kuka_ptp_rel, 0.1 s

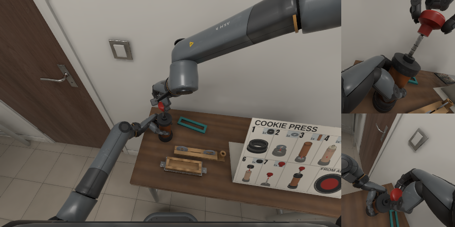R joints 117 43 -119 103 -103 30 -113, 515 31 244, 0 -1 -100, 86 50 -1, 37, tips 17 19 124, 26 73 124, 6 73 124, -13 40 67. L joints 0 13 -17 97 72 -46 6, 514 13 81, -14 -89 -44, -98 17 -4, 36, tips 17 -16 123, 25 -67 124, 6 -72 124, -14 -43 56. Torso joints 801. Base. Head 0 53. Camera 125 0 698, 61 0 -79, 0 -100 0

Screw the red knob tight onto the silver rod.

R: PTP_REL {A1 0.14, A2 -0.17, A3 0.10, A4 0.24, A5 -0.97, A6 0.54, A7 1.65}
R: GRIP(34.7)
R: SET_thumb({thumb_x 0.0, thumb_y -2.2, thumb_z 0.0})
R: SET_index({index_x -0.1, index_y -1.4, index_z 0.0})
R: SET_middle({middle_x 0.0, middle_y 1.4, middle_z 0.1})
L: GRIP(21.2)
